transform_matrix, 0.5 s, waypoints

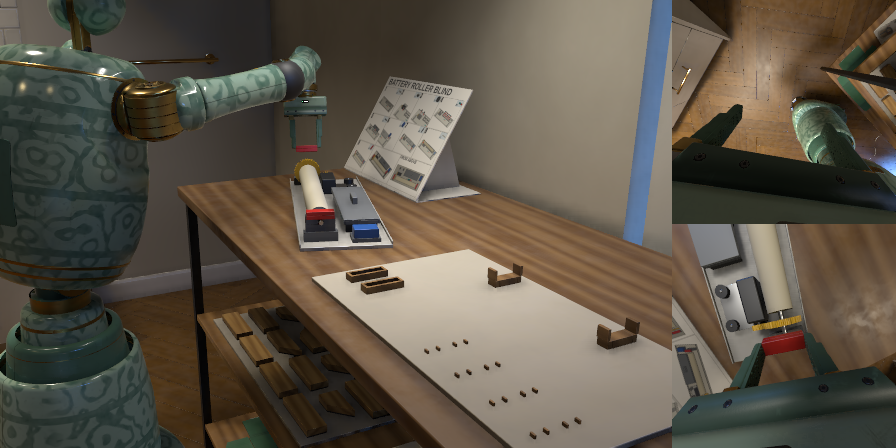R 623 -208 117, -19 -17 -97, -66 75 0, 55. L 362 382 128, 0 0 -100, 0 -100 0, 110. Base. Camera -758 -1307 442, 77 56 -30, 59 -81 -1
right matrix: -0.724 -0.662 -0.194 0.623 -0.638 0.750 -0.175 -0.208 0.261 -0.002 -0.965 0.117; gripper: 0.055
left matrix: 1.000 -0.001 -0.001 0.362 -0.001 -1.000 -0.001 0.382 -0.001 0.001 -1.000 0.128; gripper: 0.110
base: 0.000 0.000 0.000

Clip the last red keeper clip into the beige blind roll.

right matrix: -0.725 -0.662 -0.193 0.622 -0.639 0.750 -0.173 -0.209 0.259 -0.002 -0.966 0.117; gripper: 0.044
left matrix: 1.000 -0.001 -0.001 0.361 -0.001 -1.000 0.001 0.381 -0.001 -0.001 -1.000 0.128
base: 0.003 0.006 0.000
